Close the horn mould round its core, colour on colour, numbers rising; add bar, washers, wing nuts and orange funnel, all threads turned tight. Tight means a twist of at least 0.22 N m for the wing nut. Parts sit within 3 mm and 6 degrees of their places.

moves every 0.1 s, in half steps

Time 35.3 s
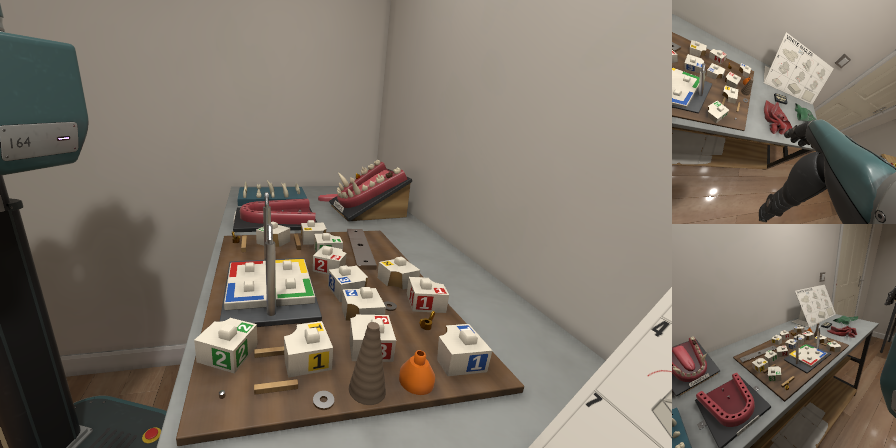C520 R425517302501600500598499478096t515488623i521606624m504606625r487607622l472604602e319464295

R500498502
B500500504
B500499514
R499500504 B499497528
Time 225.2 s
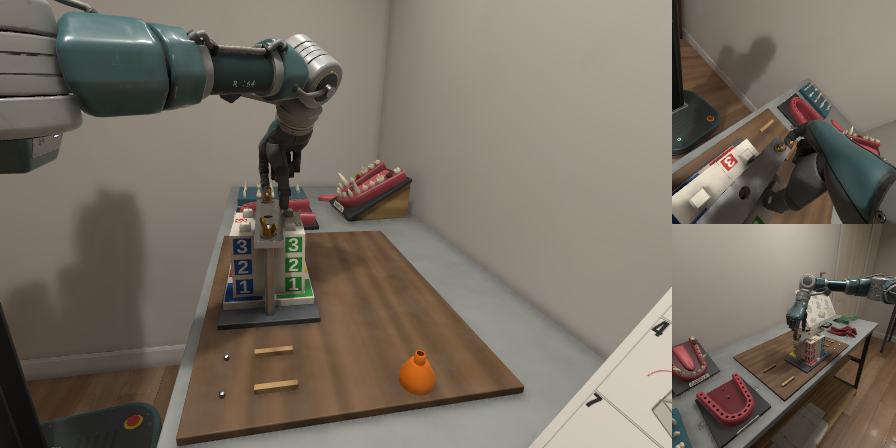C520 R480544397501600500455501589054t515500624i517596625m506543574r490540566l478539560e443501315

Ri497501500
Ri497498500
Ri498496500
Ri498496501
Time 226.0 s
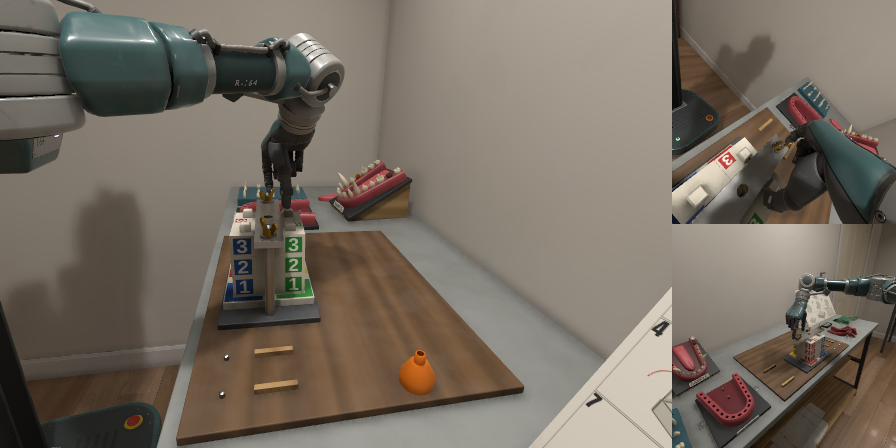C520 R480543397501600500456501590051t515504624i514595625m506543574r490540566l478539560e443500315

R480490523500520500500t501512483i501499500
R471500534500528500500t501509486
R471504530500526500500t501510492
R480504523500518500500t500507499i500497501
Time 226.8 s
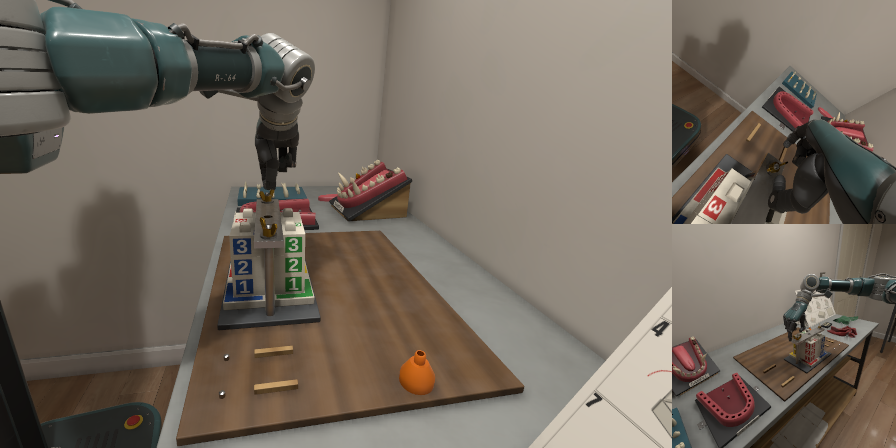C520 R475543404500600500476500597030t517520607i515586624m506543574r490540566l479539559e441500313

Ri501491484
Ri501491491
Ri501490498
Rt500497500i500499499
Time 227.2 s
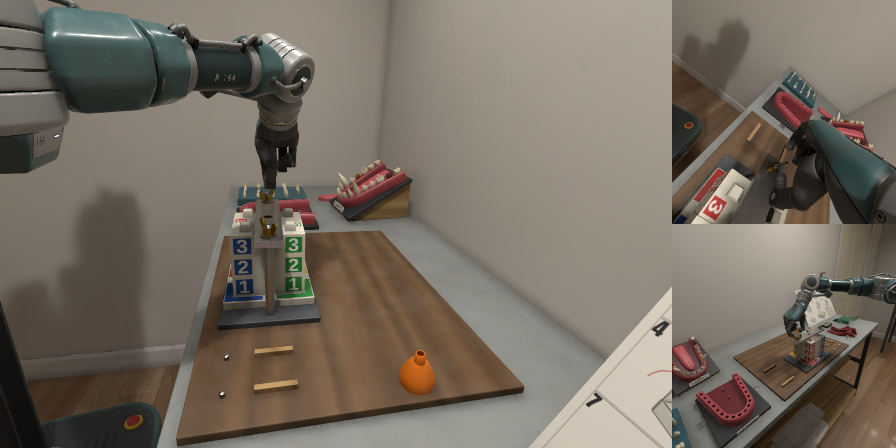C520 R475543404500600500476500597020t517523606i516573608m506543574r490540566l479539560e441500313

Rt500502499i500499498m500500499r500500499l500500499
Rt500499500i500497500m500500501r500500499l500501500
Rt500503500r499500500
Rt500500501i500500501m500500501r500500501
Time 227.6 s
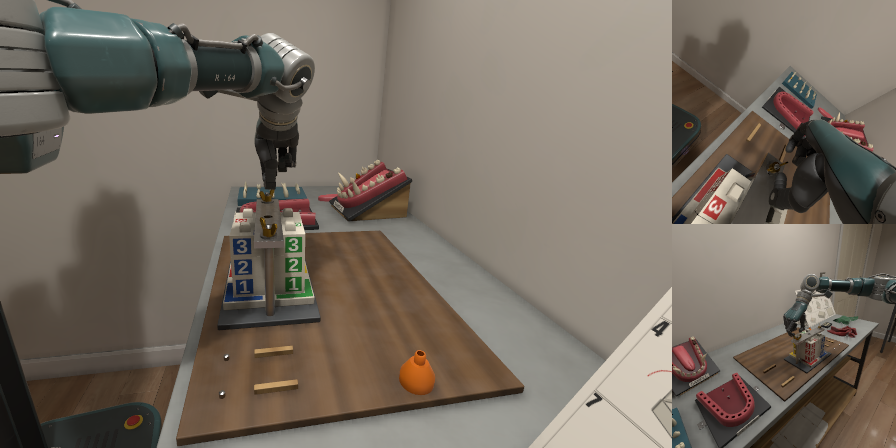C520 R475543404500600500476500597019t516523606i517570608m506543574r490540566l479539559e441500313

Rt500504500i500498499m500500499r500500499l500500499
R498500502498502500500t500501500i500497500m500500499r501500500l500499500
R498506500498506500500t501503500i501495500
R498512500500510500500t501503500i501496500r500500501
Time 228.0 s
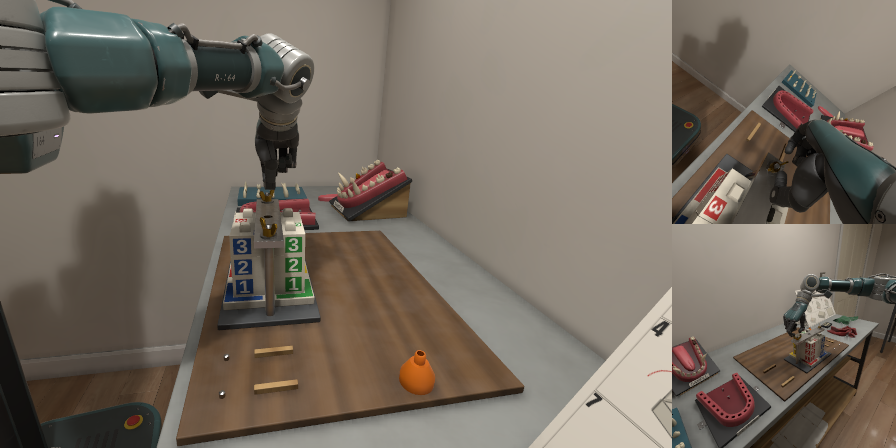C520 R475543404500600500478501597015t517526606i517567608m506543574r490540566l479539559e441500313

R498520500500512500500i501495500m500500501
R498524500500512500500t500503500i500495500e493502493
R500522500t500503500i500495500e495502493
R498518502t500503500i500495500e498500500
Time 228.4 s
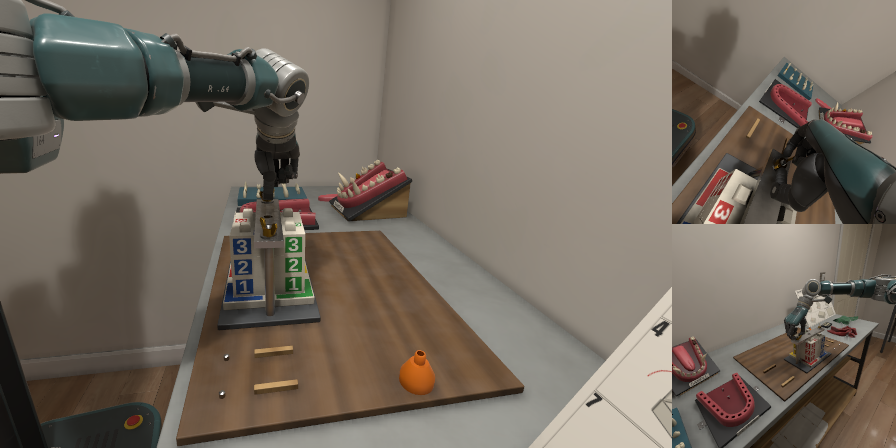C520 R475548404500600500485500599007t517530606i518561608m506543574r490540566l479539560e440501311

R498510502t500503500i500495500e500502500
Rt500499500i500495500
R498508500498500500500t501502498i501497498m500500501r500500499
Rt501509496i502492495m500501498r500500497l500501498
